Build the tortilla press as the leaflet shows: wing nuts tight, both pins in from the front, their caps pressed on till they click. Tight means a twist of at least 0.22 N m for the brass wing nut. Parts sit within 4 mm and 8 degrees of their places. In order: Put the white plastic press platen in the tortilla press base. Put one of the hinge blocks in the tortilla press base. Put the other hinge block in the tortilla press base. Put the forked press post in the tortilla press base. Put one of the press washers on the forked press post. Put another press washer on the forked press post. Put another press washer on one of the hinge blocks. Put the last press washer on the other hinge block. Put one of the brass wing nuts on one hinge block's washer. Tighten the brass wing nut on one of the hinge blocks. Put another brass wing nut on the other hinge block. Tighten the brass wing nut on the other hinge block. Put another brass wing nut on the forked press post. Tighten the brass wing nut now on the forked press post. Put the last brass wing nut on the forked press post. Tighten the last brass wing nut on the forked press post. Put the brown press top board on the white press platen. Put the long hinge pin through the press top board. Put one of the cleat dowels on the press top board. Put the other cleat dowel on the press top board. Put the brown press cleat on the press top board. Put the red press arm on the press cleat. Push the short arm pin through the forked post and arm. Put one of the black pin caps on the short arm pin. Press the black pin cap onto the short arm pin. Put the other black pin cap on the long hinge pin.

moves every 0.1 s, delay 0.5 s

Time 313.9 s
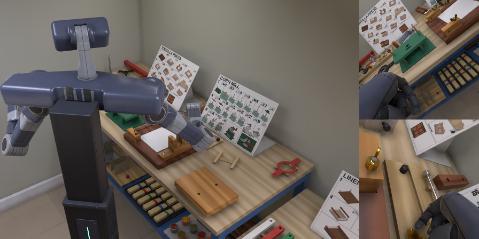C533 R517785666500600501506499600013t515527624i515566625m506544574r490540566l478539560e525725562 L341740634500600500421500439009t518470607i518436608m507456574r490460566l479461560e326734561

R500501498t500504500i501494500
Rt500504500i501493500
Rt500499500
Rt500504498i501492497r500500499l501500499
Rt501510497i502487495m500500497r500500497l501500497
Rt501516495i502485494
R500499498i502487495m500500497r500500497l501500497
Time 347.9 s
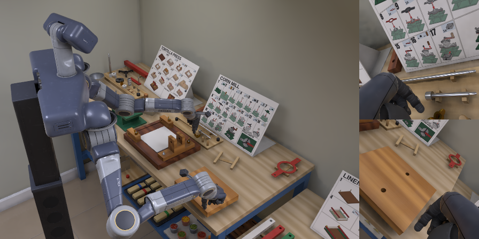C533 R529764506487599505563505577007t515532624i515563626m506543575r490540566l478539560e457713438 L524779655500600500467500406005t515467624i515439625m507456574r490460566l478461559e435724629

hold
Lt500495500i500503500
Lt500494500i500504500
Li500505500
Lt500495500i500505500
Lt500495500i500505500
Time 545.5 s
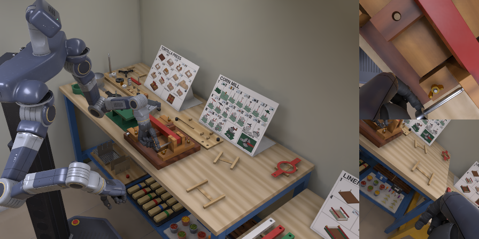C533 R443740484501600500579499562011t515529624i515566626m506543574r490540566l478539559e356721477 L476764599554550433531413461003t515465624i516439625m507455563r490457555l478458550e397744659

L503499504
L503500504
L504500505
L504499505
L504499504
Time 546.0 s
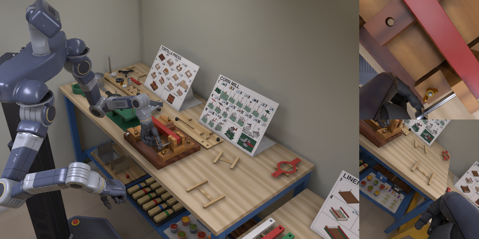C533 R443740484501600500579499562011t515529624i515566626m506543574r490540566l478539559e356721477 L478764601555550433531413461003t515465624i516439625m507455563r490457555l478458550e398744660

L503500504
L503500504
L503499505
L504499505
L504500505
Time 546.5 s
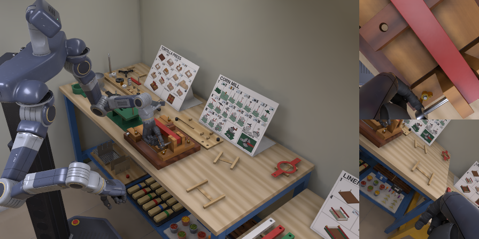C533 R443740484501600500579499562011t515529624i515566626m506543574r490540566l478539559e356721477 L481764603555550433531413461003t515465624i516439625m507455563r490457555l478458550e400743661

L503500504
L503499504
L504499504
L504499504
L503499504
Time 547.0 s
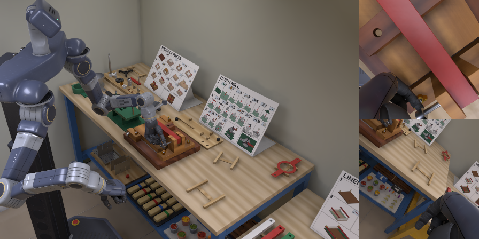C533 R443740484501600500579499562011t515529624i515566626m506543574r490540566l478539559e356721477 L484764605555550433531413461003t515465624i516439625m507455563r490457555l478458550e401742662

L503499504
L504500505t502482494i503519493
L504500505
L503499504
L503499504
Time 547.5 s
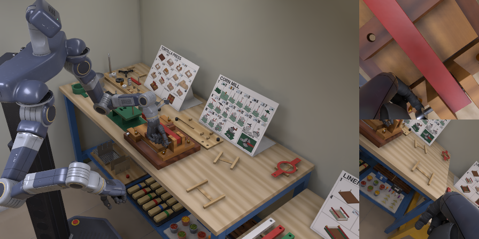C533 R443740484501600500579499562011t515529624i515566626m506543574r490540566l478539559e356721477 L486764606554550433531413461003t515465624i516439625m507455563r490457555l478458550e403742663

L504500504
L504500504
L503499505
L503499504
hold
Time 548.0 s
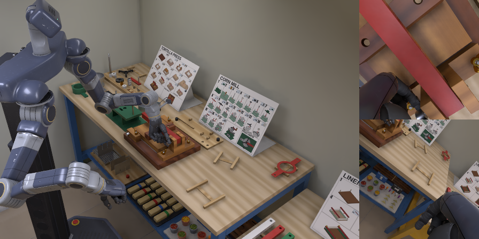C533 R443740484501600500579499562011t515529624i515566626m506543574r490540566l478539559e356721477 L488764608555550433531413461003t515465624i515439625m507455563r490457555l478458550e404741664

hold
hold
L500500501500500500500
hold
hold
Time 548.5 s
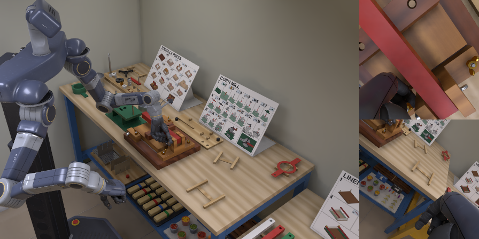C533 R442740484501600500579499562011t515529624i515566626m506543574r490540566l478539559e355721477 L490764609554550432531413461003t515465624i515439625m507455563r490457555l478458550e405740665

hold
Lt502485495i503517494
L500500502t501494498i501507498
L501500503t500501500i500499500
Lt500502500i500498500
L501499503t500503500i500497500
Lt500504500i500496500
Lt501507500i500494500m500502503r500502504l500502503
Lt501508500i500493500m500501504l500501503
Lt501507500i500493500m500501508r500502507l501502506
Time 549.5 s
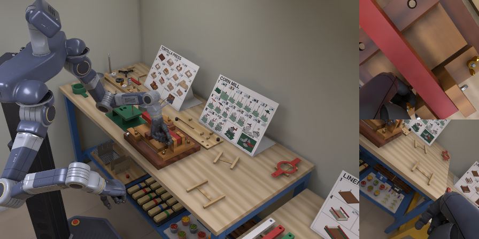C533 R442740484501600500579499562011t515529624i515566626m506543574r490540566l478539559e356721477 L490764609554550432531413461006t515467624i515438625m507455563r490457555l478458550e406740665

Lt501505500r500500504l501501503
Li500498500m499500507r500501506l501501506
Lt501496500i501503500
L500500502t502487498i502511498m499500500r500501501l500500501
L499500502t502480496i502518496m500500497r500500497l500500497
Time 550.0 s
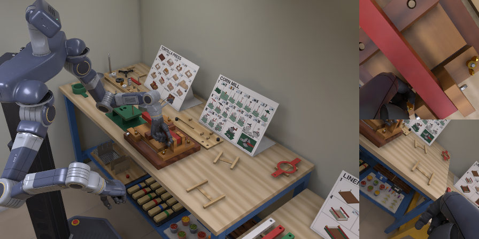C533 R443740484501600500579499562011t515529624i515566626m506543574r490540566l478539559e356721477 L490764609554550432531413461017t514475624i515431625m507456567r490459560l478460554e406740665

L498499502t502482495i502518495l501500497
L494494504t501490497i501510497m500500497r500500497l501499497
L488487508t501495499i501506499m500500497r500500497l501499498
L484483510t500499500i501503500m500500497l500500498
L483483508500500499500t499508503i499494502m500500497r500500497l500500498
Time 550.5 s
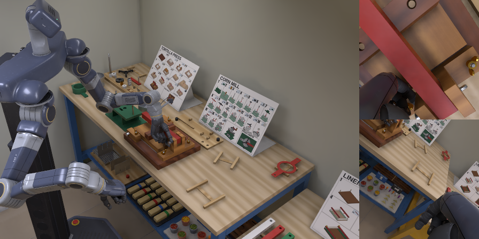C533 R443740484501600500579499562011t515529624i515566626m506543574r490540566l478539559e356721477 L490764609554550432531413461005t515467623i516437624m506457572r490460564l478461558e405740664

L489490505t499513503i498490503m500500507r500500506l500501505
hold
Li500497500r499499505
Lm500499502r500500502
hold
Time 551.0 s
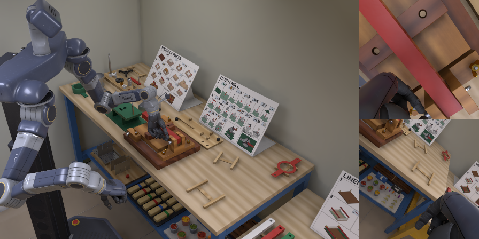C533 R443740484501600500579499562011t515529624i515566626m506543574r490540566l478539559e355721477 L484758613555550433531413461001t515464623i516440624m506457567r490460560l479460554e401741664

hold
L498493500
L499484500
L500475501e518490511
L500468501e522487513
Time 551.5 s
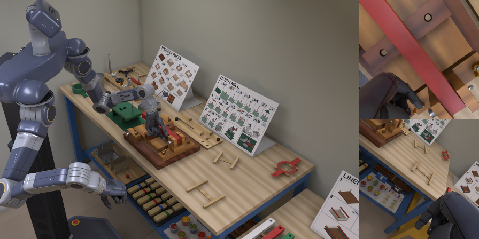C533 R443740484501600500579499562011t515529624i515566626m506543574r490540566l478539559e356721477 L484757613555550433531413461015t515474624i515432625m506457574r490460566l479461560e401742664

L499471501
L499478500
L499487500
L499494501
hold
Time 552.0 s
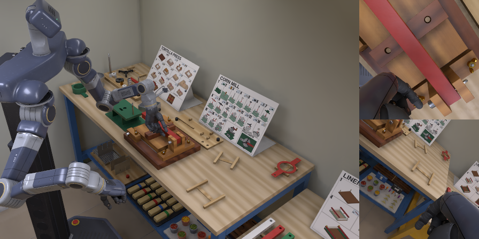C533 R443740484501600500579499562011t515529624i515566626m506543574r490540566l478539559e356721477 L484749613555550433531413460015t515474625i515432625m506457574r490460566l479461560e405740667

L499500501
hold
hold
L499499501500501500500
L499499502501503499500
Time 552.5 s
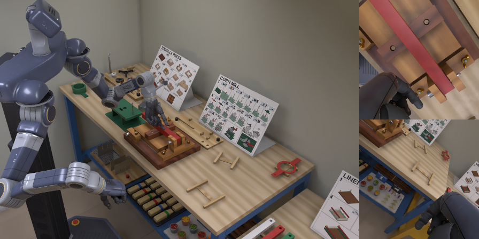C533 R443740484501600500579499562011t515529624i515566626m506543574r490540566l478539559e356721477 L484741613555550433531413461015t515474625i515432625m506457574r490460566l479461560e412736669

L499499503501506498500
L499499503502508497500
L499498504502509497500
L499498505502511496500
L499498505503513495500
L498498506503515495500
L497498507503517494500
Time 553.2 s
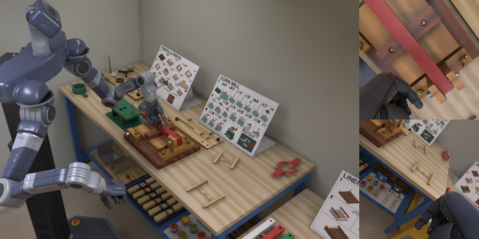C533 R443740484501600500579499562011t515529624i515566626m506543574r490540566l478539559e356721477 L484741613552550431528413458015t515474625i515432625m506457574r490460566l479461560e411736670

L497498508504519493500
L497497509504520493500e497498504
L496497510504521492500
L495498510505522491500
L494498511505524491500
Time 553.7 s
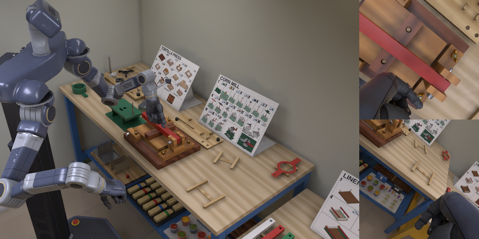C533 R443740484501600500579499562011t515529624i515566626m506543574r490540566l478539559e356721477 L483740615537550422508414449015t515474625i515432625m506457574r490460566l479461560e410734673

L493497513505525490500
L493498514506525489500
L492498515506526489500e494499506
L491498516506527488500
L491498517506527488500
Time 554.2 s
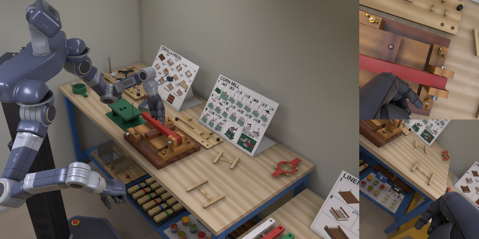C533 R443740484501600500579499562011t515529624i515566626m506543574r490540566l478539559e356721477 L480739620512553416474420446015t515474625i515432625m506457574r490460566l479461560e407733677

L491499518506527487500
L491499519506527487500
L490499520506527486500
L490499520507527486500
L491499521507526486500
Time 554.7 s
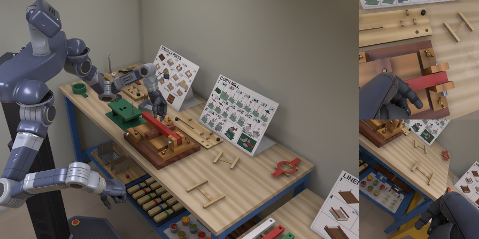C533 R443740484501600500579499562011t515529624i515566626m506543574r490540566l478539559e356721477 L475739628484562424435435461015t515474625i515432625m506457574r490460566l479461560e403732681

L492500521507525486500
L492500521507525486500
L492500521507524486500
L493500520506523486500
L494500519506522487500
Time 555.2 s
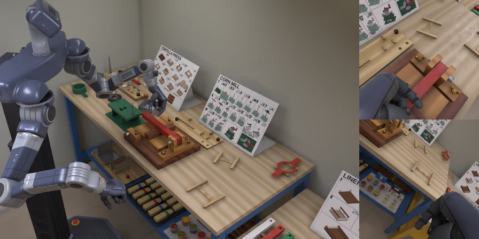C533 R443740484501600500579499562011t515529624i515566626m506543574r490540566l478539559e356721477 L470739640467577445409458495015t515474625i515432625m506457574r490460566l479461560e398730685

L494499519507520487500
L494499518507519487500
L495500517506518488500e491496505
L496500516506517490500
L496499514505515490500
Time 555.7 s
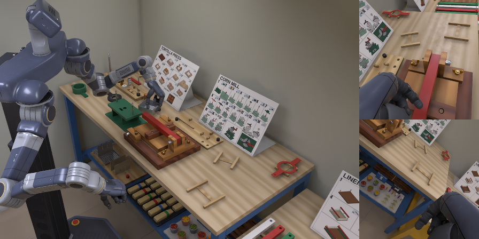C533 R443740484501600500579499562011t515529624i515566626m506543574r490540566l478539559e356721477 L466740652470591470408481534015t515474625i515432625m506457574r490460566l479461560e393729688

L497499512505513491500
L497499511505511492500
L497499510504510493500
L498499508503508494500e495497503
L498499506502507495500
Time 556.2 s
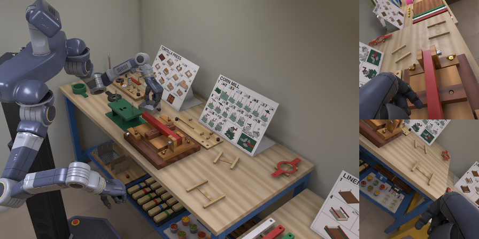C533 R443740484501600500579499562011t515529624i515566626m506543574r490540566l478539559e356721477 L465740662484598489422494562015t515474625i515432625m506457574r490460566l479461560e388727690

L498500505502505497500
L498500503501503498500
L499499502
hold
hold
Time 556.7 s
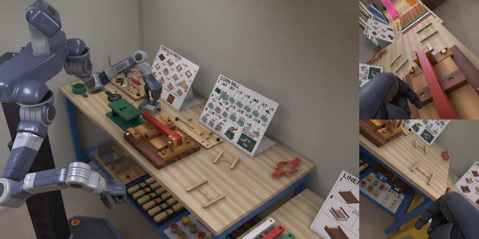C533 R443740484501600500579499562011t515529624i515566626m506543574r490540566l478539559e356721477 L465739667497600498434499575015t515474625i515432625m506457574r490460566l479461560e385726691

hold
hold
Rt500504500i500495500 L509500509503501497500
Rt500505500i500494500 L521502518506502493500
Rt500505500i500493500 L530506526507502491500
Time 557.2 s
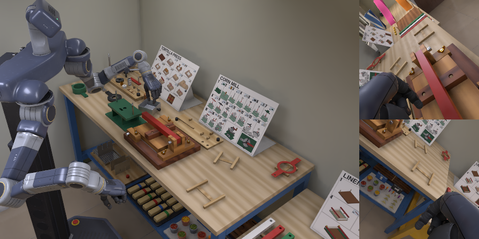C533 R443740484501600500579499562011t515529624i515566626m506543574r490540566l478539559e356721477 L465739669500600500437500578015t515474625i515432625m506457574r490460566l479461560e385726691

Rt500505500i501493500 L534511530508502489500
Rt500505500i501493500 L534520529509503488500e508498501
Rt500505500i501493500 L531528527509503488500
Rt500505500i501494499 L527535524509503488500
Rt500505500 L523540521509503487500
Rt500502500 L520545518509503487500
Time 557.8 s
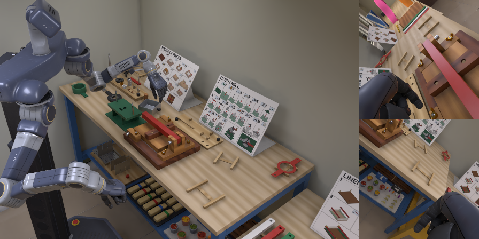C533 R443740484501600500579499562002t515534624i516559626m506544574r490540566l478539559e356721477 L477742679512599509440500580015t515474625i515432625m506457574r490460566l479461560e389724693

Rt501506498i501493498m500500499r500500499 L516546515508503488500
Rm500500497r500500497l501500497 L511539511507502490500e497512487
Rt501504498i501494498 L507528507505501492500
Rm500500497r500500497 L503515503503501495500
Rt500505499m500500497r500501497l500501498
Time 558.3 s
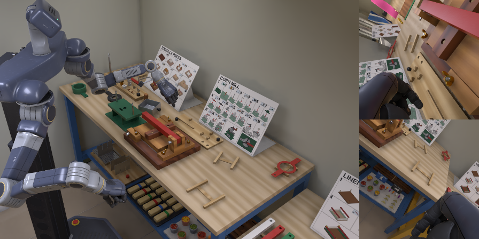C533 R443740484501600500579499562000t515540625i517552626m506544574r490540566l478539559e356721477 L493762692534591523445500583015t515474625i515432625m506457574r490460566l479461560e391729688

Ri500499500m500500499r500501499l500501500 L499500500
Rt500506499r500500501l500500501
Rt500504499i500502501m500500502r500500502l500499502
Rt500505498i500498499m500500502r500500502l500499502
Rt501507498i501496499m500500501r499500500l500500501
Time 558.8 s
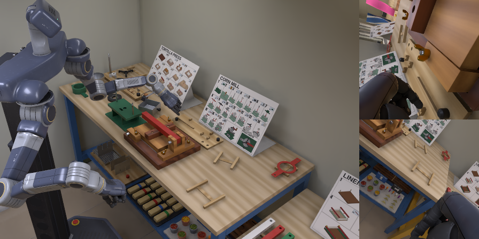C533 R443740484501600500579499562000t515538625i517548625m506544570r490540562l479539556e356721477 L498774696545585529447499585015t515474625i515432625m506457574r490460566l479461560e390733683

Rm500500499r500500498l501501499
Rm500500498l501501498 L499507499499503500500
Rm500500497r500501498 L499516500499507500500
Rt500505498l500500499 L499521500499507500500
Rl500500499 L499521500500504500500
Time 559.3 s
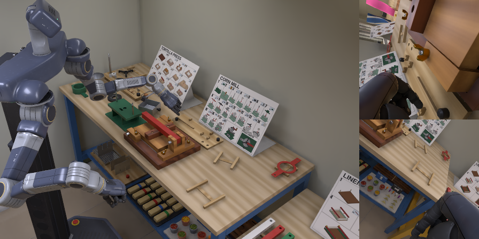C533 R443740484501600500579499562000t515540624i517552626m506544572r490541564l478539558e356721477 L497774696545584529447499585015t515474625i515432625m506457574r490460566l479461560e390733683

Rr500500499 L499514500500502500500
Rt501504498
hold
hold
Rt500505499i500497499
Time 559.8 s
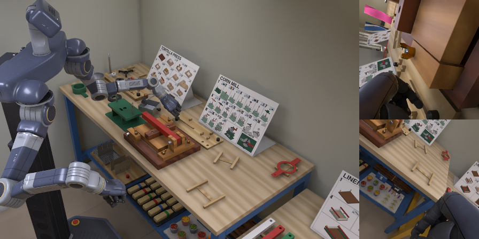C533 R443740484501600500579499562000t515541624i517552626m506544568r490541561l479540556e356721477 L498783696547585524454500589015t515474625i515432625m506457574r490460566l479461560e393733683

hold
Lt500494500i499504500
Rt501505498
Lt500494500i500505500
Ri501498499 Lt500495500i501505500
Rt500504498 Lt500495500i501505500
Lt500495500i500505500
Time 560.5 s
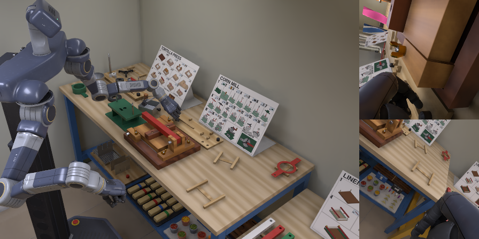C533 R443740484501600500579499562000t514540624i517551625m506544568r490541561l479540555e356721477 L498784696547585524455500589015t515474625i515432625m506457574r490460566l479461560e393733683

Rt500504499i500500499 Lt501495498i501505498r500500499
Rm500500501r500500501l500500501 Lt502489496i502511496m500500497r500500497l500500498
Lt502483493i503517493
Rt500504498i500501500 Li502516494m500500497r500500497l501500497
Ri500502500 Lm500500497r500500497
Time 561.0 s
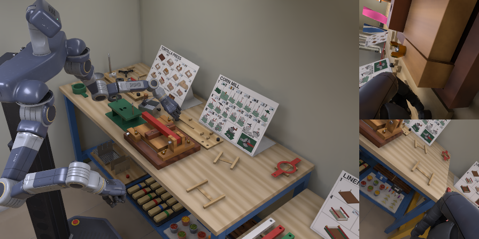C533 R443740484501600500579499562000t515539624i518549625m506544568r490541561l479540555e356721477 L498784696547585524455500589005t515467625i516437626m506457574r490460566l479461560e393733683

Rm500500501r500500501 Lm500500497l501499497
Rt500505499i500501500r499500500 Lm500500497r500500497
Rt500505499m500500499r500500499
Rl501500499 Lm500500497r500500497l500500498
hold
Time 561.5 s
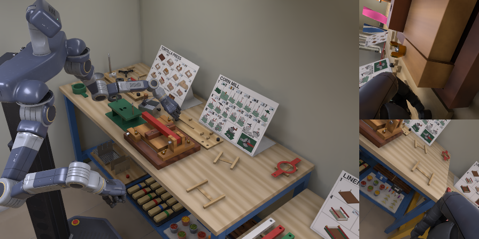C533 R443740484501600500579499562000t514538624i518549625m506544569r490541562l478540556e356721477 L498784696547585524455500589003t515466624i515439625m506456571r490460563l479461557e393733683

hold
Lm500500497r499499498l500499498
Rt500504498 L499499499
hold
Lm500499498r500498499l500499499
hold
R499500501
R500500510500503502500 L499489500500499501500
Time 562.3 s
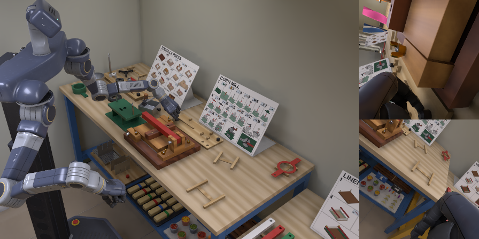C533 R443740484501600500579499562000t514538624i518549625m506544569r490541561l479540555e356721477 L498784696547585524455500589003t515466624i515439625m507456565r490460557l479459552e393733682

R502499523500508505500 L499476499499499503500
R503499535500512508500 L498472496497497508500
R504500543500514510500 L496475492495494513500e508485516
R504500546500515511500 L496478489493493515500
R504500546501516511500 L496480490493493516500
R504500545501516511500e532496494 L495480489492493517500
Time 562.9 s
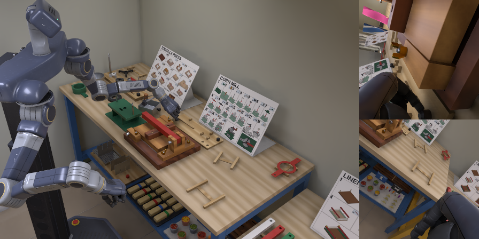C533 R443740487498600500581501559000t514538623i518549625m506544569r490541561l479540555e357722477 L497781695546585524454500589004t515466624i515439625m507455562r490458556l478458551e393732684

R503501545502516511500e537495496 L494480488492492516500
R503501545503516511500e540498501 L493482487492492516500
R503501545503516510500e541500506 L493483487492493516500
R503501545504516510500i500502500e541501510 L493484487492493515500
R503502545504516510500e540502514 L493485486491493515500
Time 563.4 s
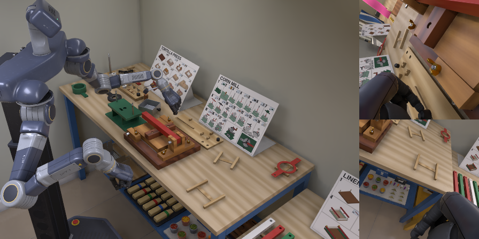C533 R445740511479598504592518535000t514538623i518549625m506544569r490541561l479540555e370721475 L495769691520596518445496583004t515466624i515439625m507455562r490458556l478458551e399724691

R503502544505516510500t500504499e538503517 L492486485491493515500
R503502544505515510500e535503520 L491488484491493515500
R502503544506515510500e531504522 L491490484490493515500
R502503544506516509500 L491490484490493515500
R502504543506516509500 L490492483490492515500
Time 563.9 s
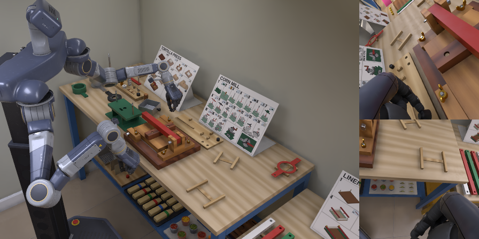C533 R447741536463591518593536509000t514538623i518549625m506544569r490541561l479540555e392721479 L490760683489599504436490576004t515466624i515439625m507455562r490458556l478458551e407717694

R502504543507516509500 L489493482489492514500
R502504543507516508500 L489495482489493514500
R502505543508516507500e513506524 L489497482489493514500
R502506543508516507500 L488498481489493513500
R501506543508516507500 L488499481489493513500
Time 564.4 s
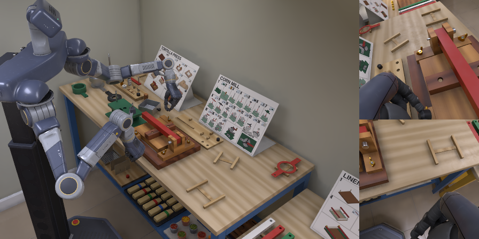C533 R448742562455581538584553487000t514538624i518549625m506544569r490541561l479540555e408724491 L485754674462591483429484569004t515466624i515439625m507455562r490458556l478458551e413714693

R501506543509516507500 L488499482488493513500
R501507543510515507500 L488500482488493513500e496509494
R501508542510515506500 L490500484490494511500e495508495
R500509542509516505500t500503498 L492500487492495508500e496507495
R500509542510516505500 L494500492495497504500
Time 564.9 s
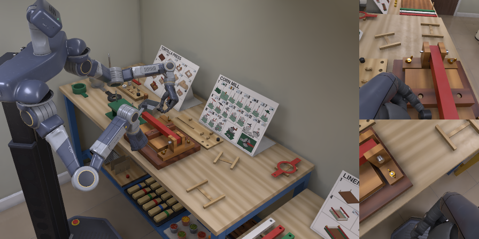C533 R450744587458567561568568472000t514538624i518549625m506544569r490541561l479540555e415728505 L479751663445573459425478563004t515466624i515439625m507455562r490458556l478458551e413718690

R500510542510516505500e497507520
R500509535509513503500i500502500e498506517
R500506526507510502500t500504499e498505513
R500503514504506501500
R499501504
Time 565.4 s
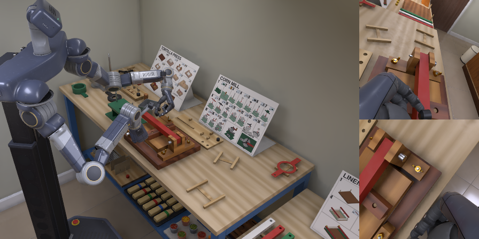C533 R452748612472550582550580468000t514538623i518549625m506544569r490541561l479540555e415733518 L474751655438551441423475558004t515466624i515439625m507455562r490458556l478458551e410723687

hold
L499499499
R499499499
hold
hold
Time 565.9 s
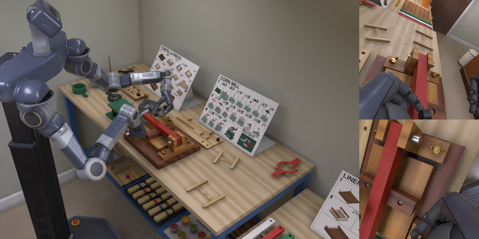C533 R453752627485539591540586470000t514538623i518549625m506544569r490541561l479540555e414735524 L474751655438551440423475558004t515466624i515439625m507455562r490458556l478458551e410723687

R500498499 L498499498
hold
hold
hold
B502501497
B509504485
